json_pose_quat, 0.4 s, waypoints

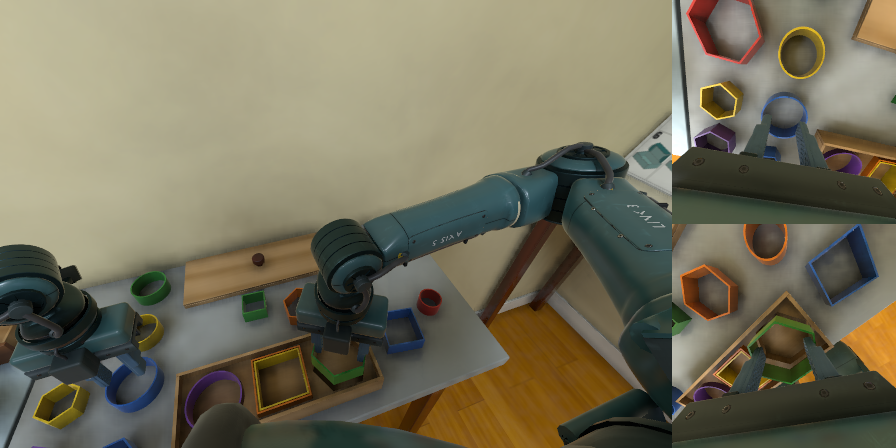R 305 -100 66, 2 1 -100, -50 -86 -2, 54. L 378 212 59, 0 0 -100, 2 -100 0, 35. Base. Camera 109 -27 503, 71 -24 -66, -32 -95 0
{"right": {"position": [0.305, -0.100, 0.066], "rotation": [0.009, -0.965, 0.260, -0.006], "gripper": 0.054}, "left": {"position": [0.378, 0.212, 0.059], "rotation": [0.002, 1.000, 0.009, 0.001], "gripper": 0.035}, "base": [0.000, 0.000, 0.000]}

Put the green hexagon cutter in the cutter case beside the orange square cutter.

{"right": {"position": [0.305, -0.100, 0.064], "rotation": [0.009, -0.966, 0.260, -0.005], "gripper": 0.058}, "left": {"position": [0.377, 0.211, 0.058], "rotation": [0.002, 1.000, 0.009, 0.003]}}
